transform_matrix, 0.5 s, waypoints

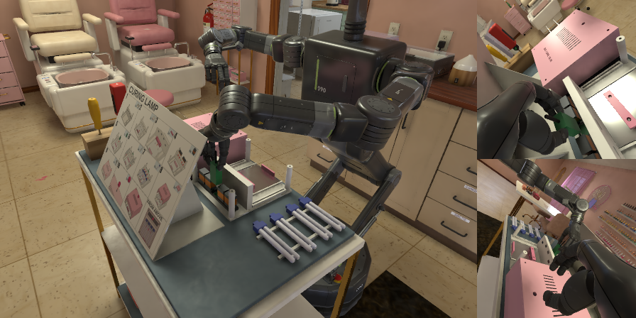R 374 -236 204, 19 38 -91, 40 81 43, 33, tips 15 23 124, 24 71 126, 6 71 125, -10 40 66, -21 39 60. L 587 25 130, 0 0 -100, 3 100 0, 22, tips 15 -29 124, 23 -66 125, 7 -65 125, -10 -43 56, -22 -42 51. Base. Camera 979 609 577, -53 -66 -53, -79 62 2
right matrix: -0.896 0.402 0.190 0.374 0.444 0.811 0.381 -0.236 -0.001 0.425 -0.905 0.204; gripper: 0.033; thumb: 0.015 0.023 0.124; index: 0.024 0.071 0.126; middle: 0.006 0.071 0.125; ring: -0.010 0.040 0.066; little: -0.021 0.039 0.060
left matrix: -1.000 0.031 -0.002 0.587 0.031 1.000 0.003 0.025 0.002 0.003 -1.000 0.130; gripper: 0.022; thumb: 0.015 -0.029 0.124; index: 0.023 -0.066 0.125; middle: 0.007 -0.065 0.125; ring: -0.010 -0.043 0.056; little: -0.022 -0.042 0.051
base: 0.000 0.000 0.000

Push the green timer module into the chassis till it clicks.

right matrix: -0.896 0.402 0.189 0.374 0.444 0.811 0.380 -0.236 -0.001 0.425 -0.905 0.204; thumb: 0.015 0.024 0.125; little: -0.021 0.039 0.059
left matrix: -0.999 0.035 -0.009 0.586 0.035 0.999 -0.003 0.025 0.009 -0.003 -1.000 0.094; gripper: 0.007; thumb: 0.020 -0.068 0.105; index: 0.021 -0.045 0.118; middle: 0.006 -0.045 0.116; ring: -0.011 -0.043 0.055; little: -0.021 -0.041 0.052
